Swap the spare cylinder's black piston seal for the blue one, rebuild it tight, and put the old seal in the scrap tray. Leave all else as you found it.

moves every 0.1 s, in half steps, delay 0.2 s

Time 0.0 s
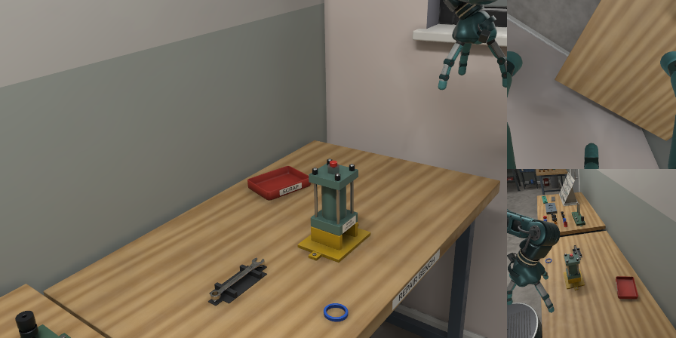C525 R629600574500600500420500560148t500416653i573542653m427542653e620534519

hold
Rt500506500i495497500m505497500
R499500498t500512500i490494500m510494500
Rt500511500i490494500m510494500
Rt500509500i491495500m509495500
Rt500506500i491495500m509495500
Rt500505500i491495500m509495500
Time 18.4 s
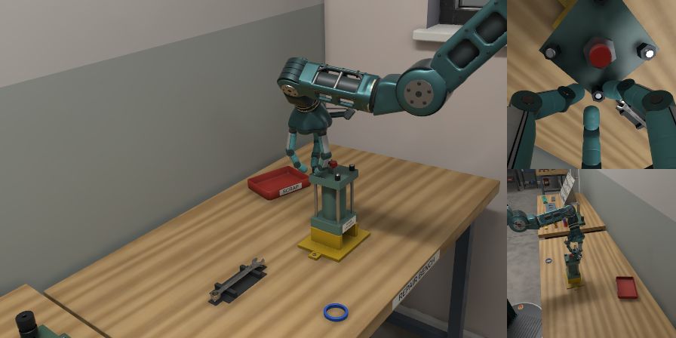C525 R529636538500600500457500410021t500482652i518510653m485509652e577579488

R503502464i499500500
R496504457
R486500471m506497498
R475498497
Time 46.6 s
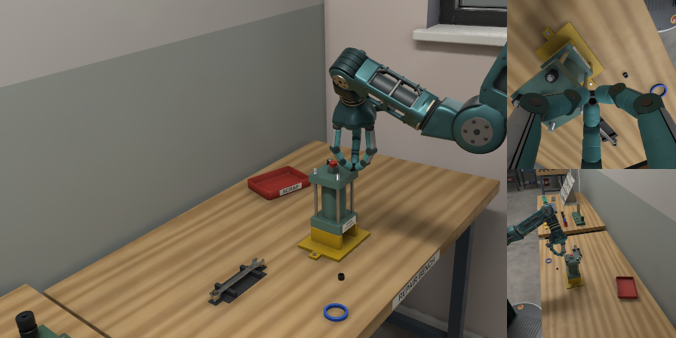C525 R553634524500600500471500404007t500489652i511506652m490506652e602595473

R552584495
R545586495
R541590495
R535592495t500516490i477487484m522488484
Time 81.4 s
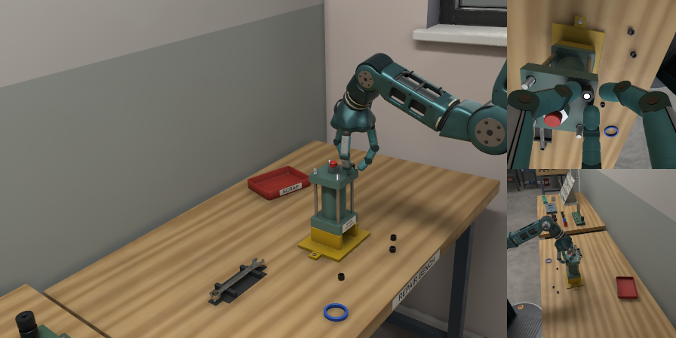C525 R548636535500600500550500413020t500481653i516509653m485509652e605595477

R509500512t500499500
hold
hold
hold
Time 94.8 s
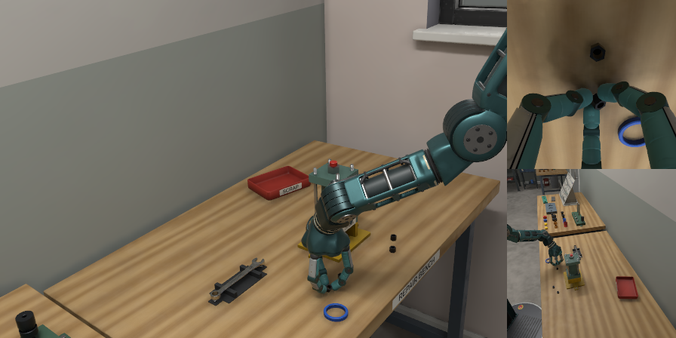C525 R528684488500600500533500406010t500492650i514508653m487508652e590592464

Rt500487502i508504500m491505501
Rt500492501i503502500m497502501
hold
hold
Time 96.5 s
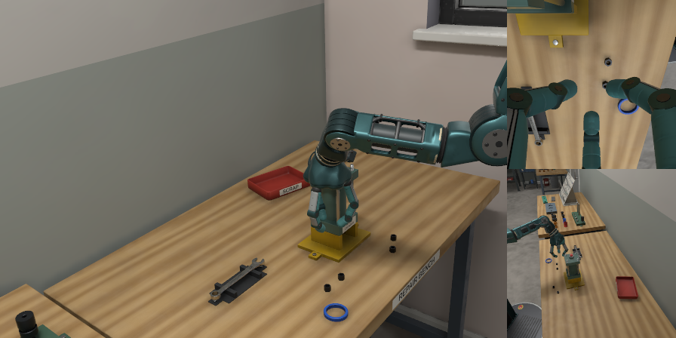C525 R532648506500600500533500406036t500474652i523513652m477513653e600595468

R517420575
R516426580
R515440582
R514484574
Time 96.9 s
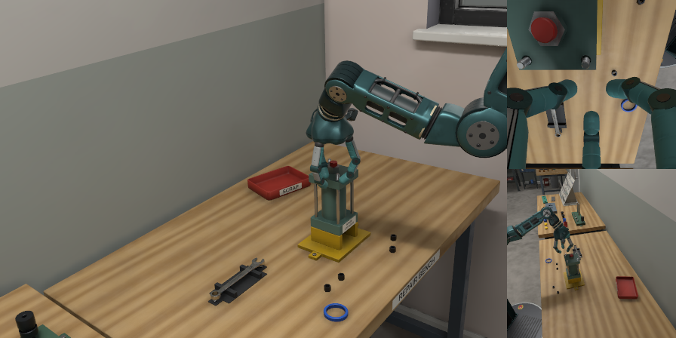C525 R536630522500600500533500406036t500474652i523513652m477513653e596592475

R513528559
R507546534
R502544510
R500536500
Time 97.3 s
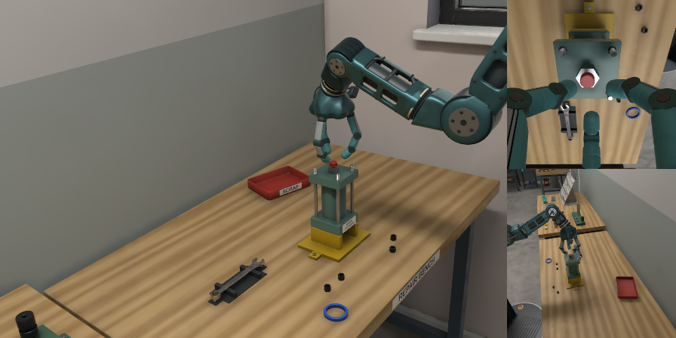C525 R539628535500600500533500406036t500474652i523513652m477513653e595591481

R499526498
R499514498
hold
hold
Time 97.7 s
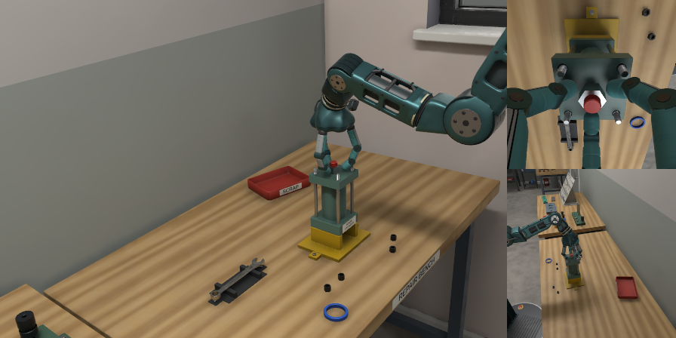C525 R539636536500600500533500406036t500474652i523513652m477513653e596591480

Rt500502500i498499500m503499500
Rt500505500i496498500m505497500
hold
Rt500505500i496498500m505497500
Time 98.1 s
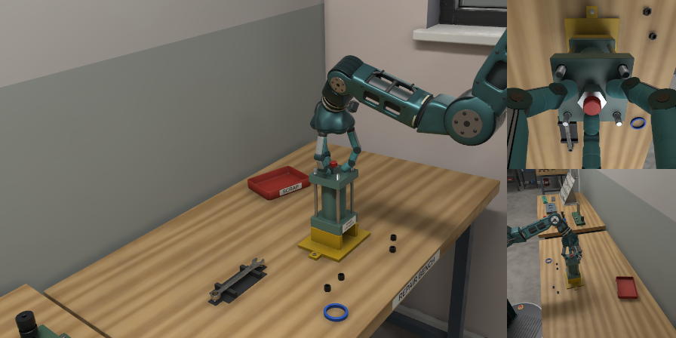C525 R539637536500600500533500406034t500475652i522513652m478512653e596591480

Rt500505500i496498500m504497500
Ri496498500m501500500
Rt500501500i499500500m501499500
Rt500515492i481489489m519489488
Rt500528482i466480473m535480472
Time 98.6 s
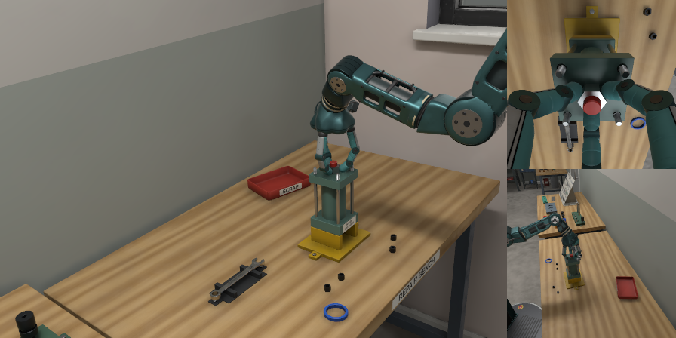C525 R539636536500600500533500406024t500480653i518510653m483510653e596591480

Rt500537473i457475459m543475457
R500496500i458476460m542476459
R500484500t500535475
R500472500
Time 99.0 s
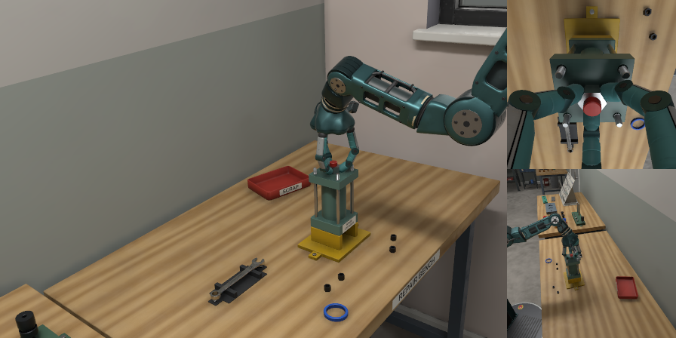C525 R539637536500600500533500406019t500483651i516509651m485509651e596591480

R501458502
R501452502
R500444500
R503444501
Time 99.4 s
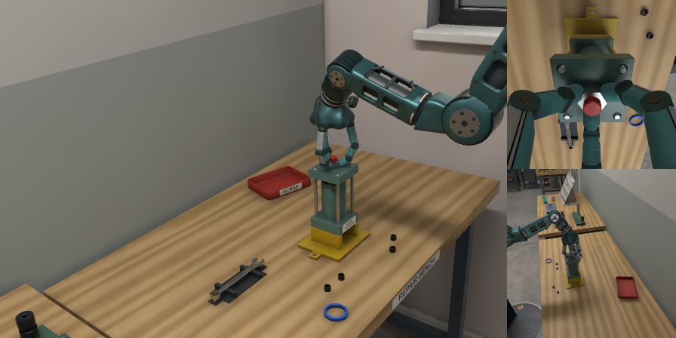C525 R539631537500600500533500406019t500483651i516509651m485508651e595591481

R517438510
R535436523500502500500
R558454539
R579484553500502500500
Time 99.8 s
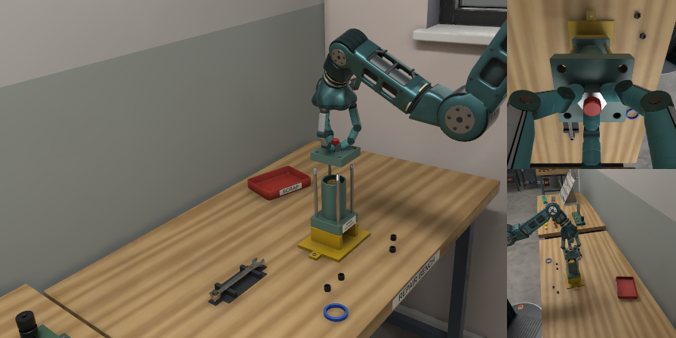C525 R541622538500600500533500406019t500483651i516509651m485508651e594590482

R587518556499504498500
R579540553500504500500
R570562546
R560572539502502499500
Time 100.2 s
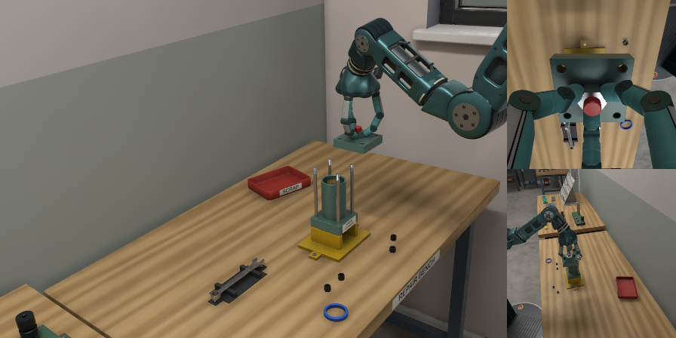C525 R557622549500600500531500405019t500483651i516509651m485508651e600591486

R551580531502504499500
R543586526
R535590523502504499500
R526594518
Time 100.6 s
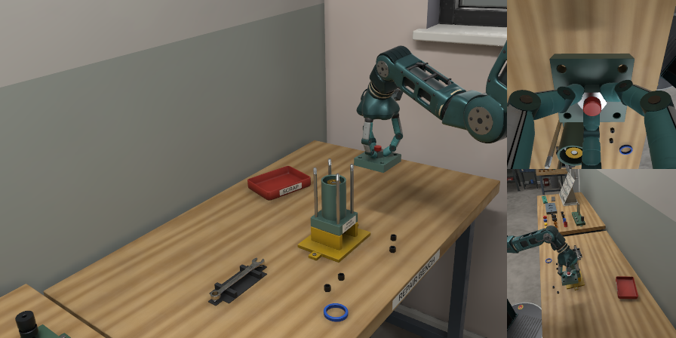C525 R570640557500600499529499404019t500483651i516509651m485508651e608593485

R520598512501502502500
R514596507501502502500
R506582504503504501500
R501566502
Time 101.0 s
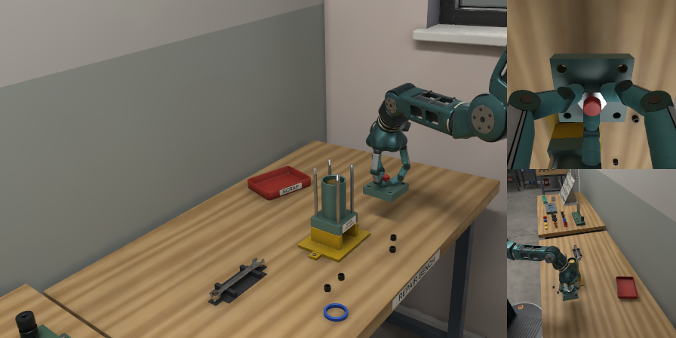C525 R576666561500600499527499404019t500483651i516509651m485508651e610593487

R497540499
R497518499
R498506501
R499504498
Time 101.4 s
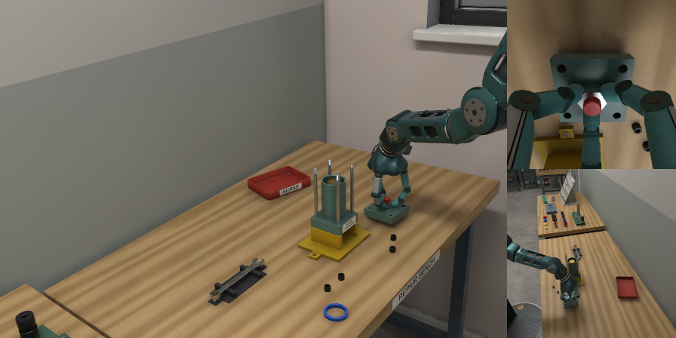C525 R577677562500600500525500403019t500483651i516509651m485508651e608591491

hold
R499496498
hold
hold
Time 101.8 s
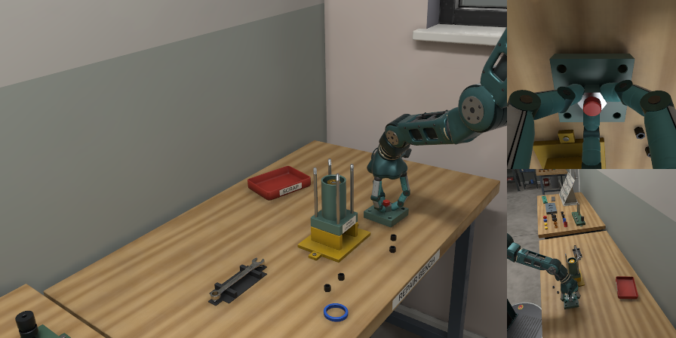C525 R576679562500600500525500403019t500483651i516509651m485508651e608591492

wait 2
R502500499t500519490i475486484m525486484
R502498499t500500501i499500500m501500500
Rt500499500i501500500m499500500
R502496499t500499500i501501500
R501486497t500499499i501500499m499500499
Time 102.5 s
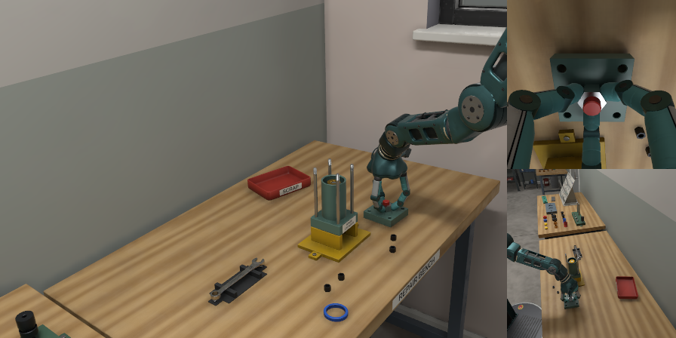C525 R576678562500600500525501403022t500481652i517510652m484509652e607590492

R501474497t500498499i501501499m499501499
R501462497t500491500i508504500m492505500
R501454497t500485501i512507501m487508501
R497438497t500482501i516509501m483510501
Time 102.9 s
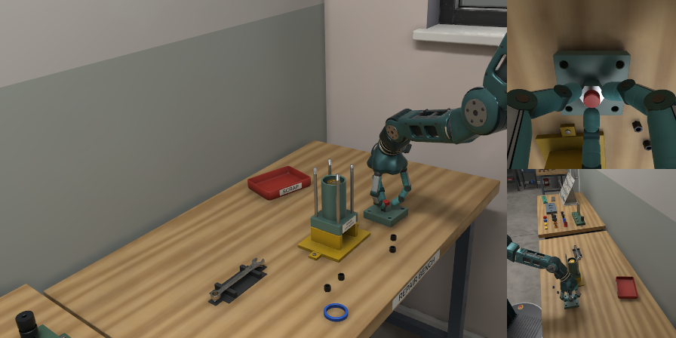C525 R576673562500600501525501403029t500477652i520512651m481511652e609592489

R494422496499498498500t500483500i515509500m484509500
R488412492499496498500i510506500
R480408487498496501500
R470410478498496501500m498501500
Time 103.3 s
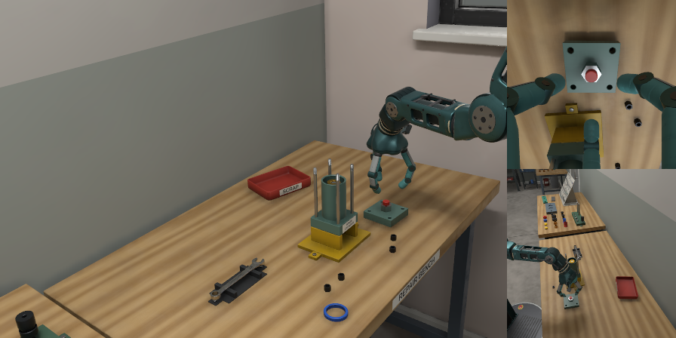C525 R576659561500600501526500403066t500458652i536521652m464521652e610593486

R461416472
R450424466499496498500
R442432461
R435446455500496500500
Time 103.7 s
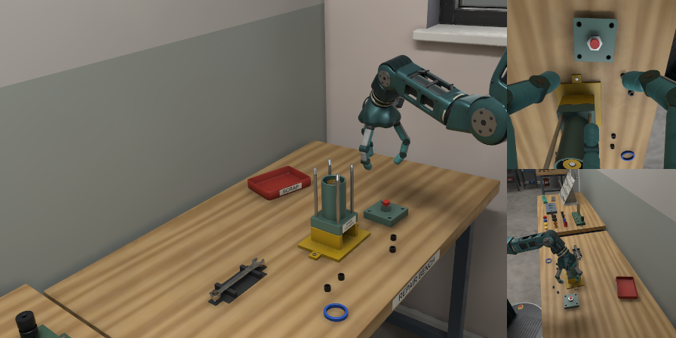C525 R567638555500600501529500404073t500455652i539522652m461523652e608594484

R429456451
R424468448498498501500
R423482446498496501500
R429504451
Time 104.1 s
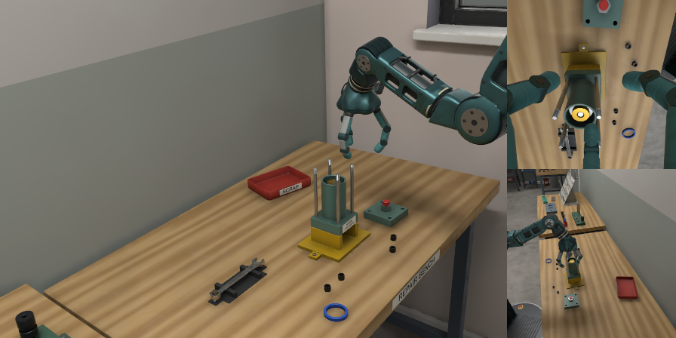C525 R553629546500600501531501405073t500455652i539522652m461523652e603593483

R438524458
R464544475500498500500
R488558492
R500564500
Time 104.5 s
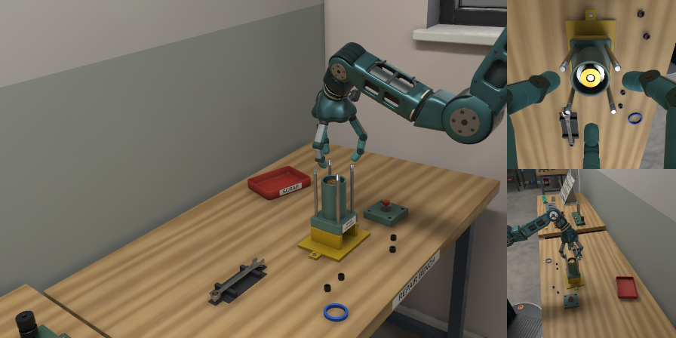C525 R538633536501600501533500406073t500455652i539522652m461523652e595591481

R503562501
R503554501
R500544500
R500526500
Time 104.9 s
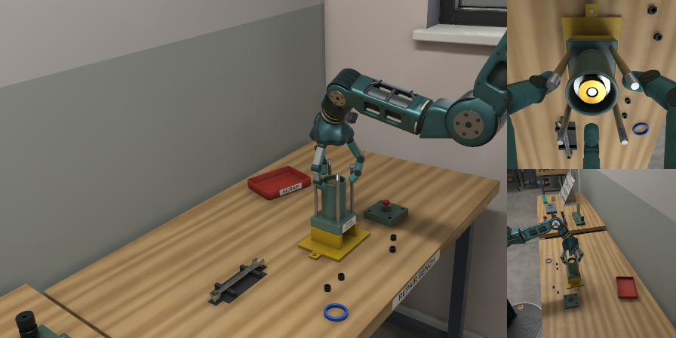C525 R539645536500600500534500406073t500455652i539522652m461523652e596592480

hold
hold
hold
hold
hold
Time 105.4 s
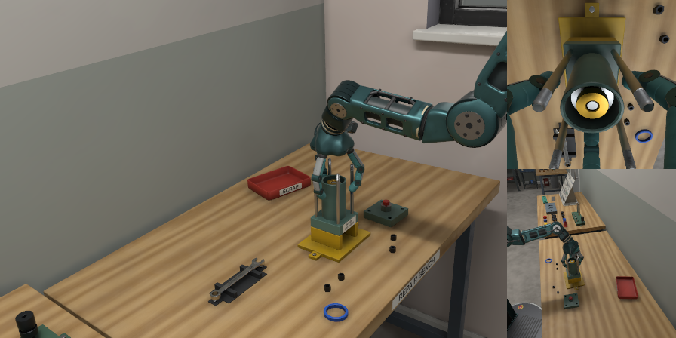C525 R539649536500600500533500406073t500455652i539522652m461523652e597592479

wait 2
Rt500505500i496498500m504498500
hold
Ri496498500m504498500
Rt500505500i496498500m504498500
Ri496498500m504498500
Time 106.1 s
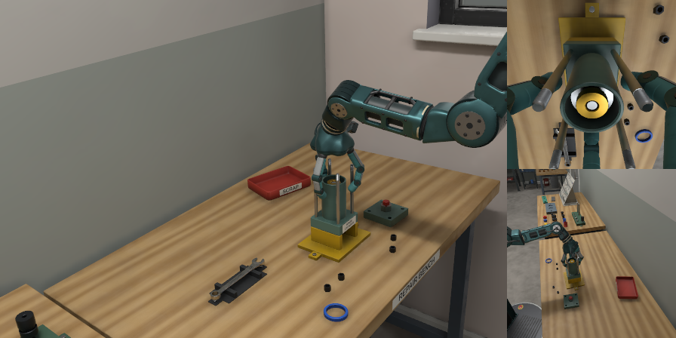C525 R539649536500600500533500406066t500459652i536521652m464521652e597592479

Rt500505500i496498500m504498500
Rt500505500i496498500m504498500
Rt500499500i501500500m504498500
Rt500499500m504498500
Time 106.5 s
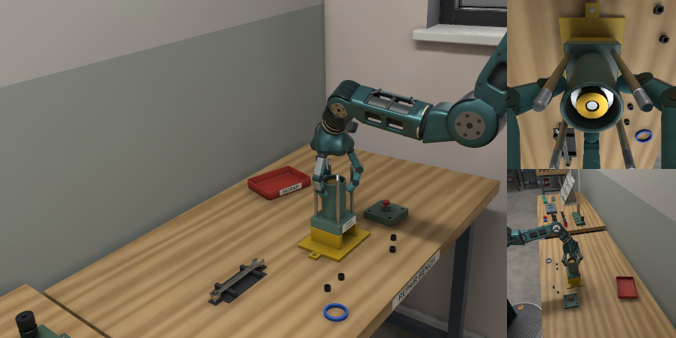C525 R539649536500600500533500406058t500463652i533519653m468519652e597592479

Rm504498500
Rt500506499i493496498m505497498
Rt500515496i482489494m515491494
Rt500522492i473484488m525486488
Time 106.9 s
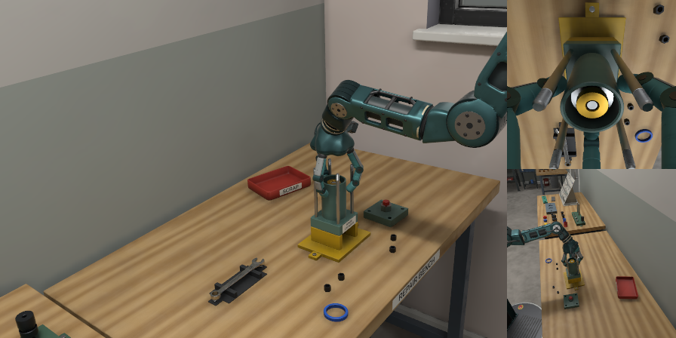C525 R538649536500600500534500406055t500463652i533519652m471517652e597592479

Rt500523492i472484488m526485487
R500488500
R499468498
R500446500
R500430500
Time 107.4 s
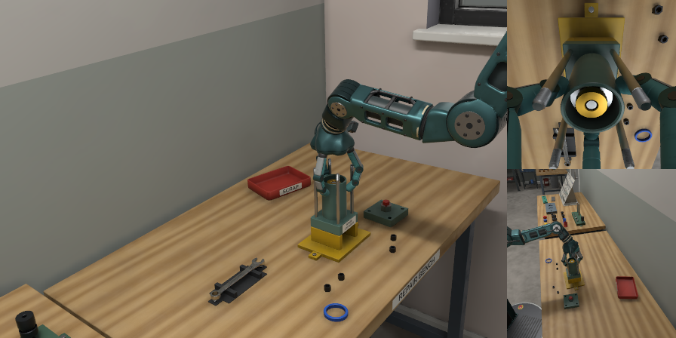C525 R539648536500600500533500406052t500465652i531518652m472516652e597592479

R500424500
R500426500
R500430500
R500430500
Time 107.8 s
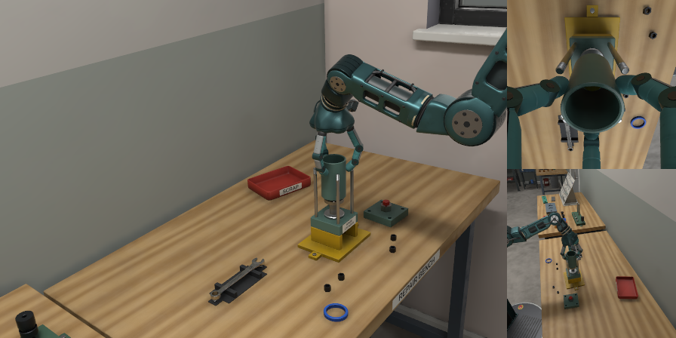C525 R539632536500600501533501406052t500465652i531518652m472516652e596591480

R500430500
R502430499
R489436483500504500500
R467454455500510500500
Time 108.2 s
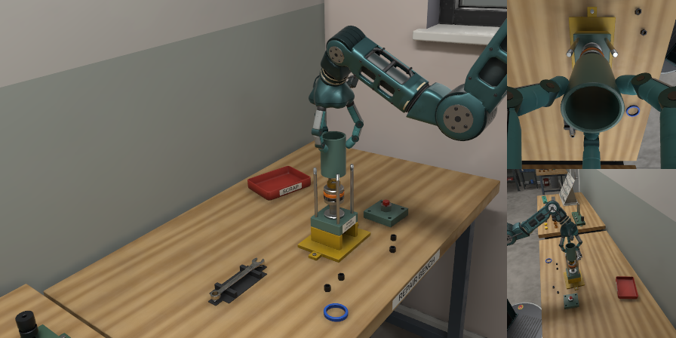C525 R538619536500600501533501406052t500465652i531518652m472516652e593590482

R449480432499514498500
R443512421499516498500i472485488
R443540421500518500500i472485488
R451558429498518501500i472485488
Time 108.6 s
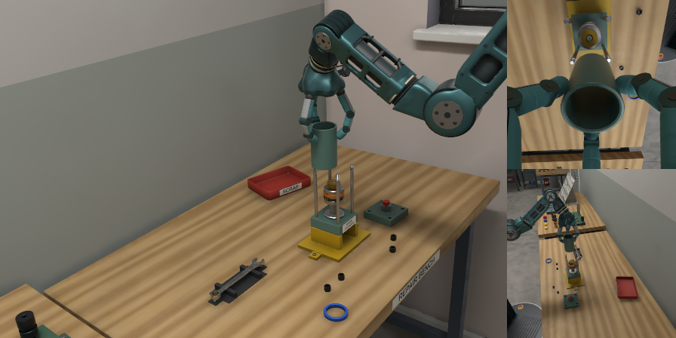C525 R531612526500600500526500403052t500465652i531518652m472516652e586587481

R459572441498518501500i472485488
R466582451500518500500i472486488
R474590461500516500500i472486488
R479596469501516502500i472486488
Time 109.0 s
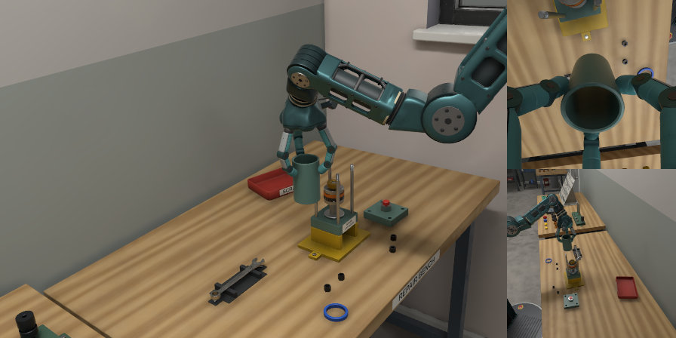C525 R519630510501600500511500401052t500465652i531518652m472516652e582586473

R484598476501518502500i472486488
R487600484501518502500i471486488
R492592490500516500500i471486488
R496578495500514500500i471486488
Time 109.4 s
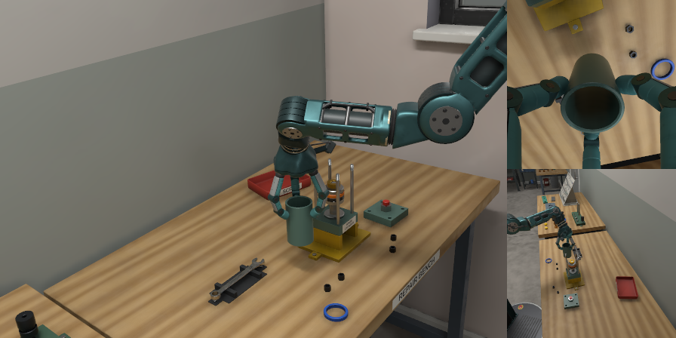C525 R515649505500600500499500400052t500465652i531518652m472516652e579585471

R499556498501510502500i471486488
R502532499i471486488
R500516500i471486488
R502512499i471486488
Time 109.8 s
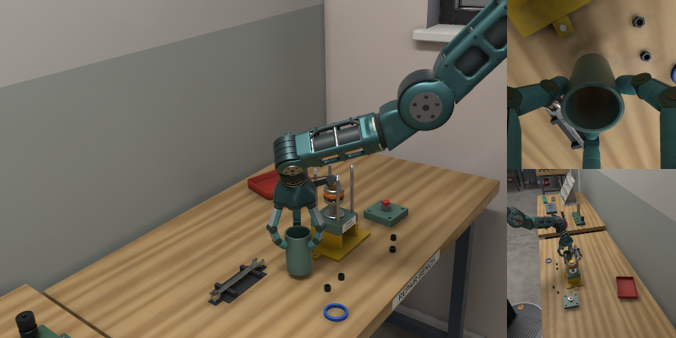C525 R514665504500600500491500400052t500465652i531518652m472516652e571579472

R502508499i471486488m526486488
Ri471486488m526486488
Ri471487487
Ri471487487
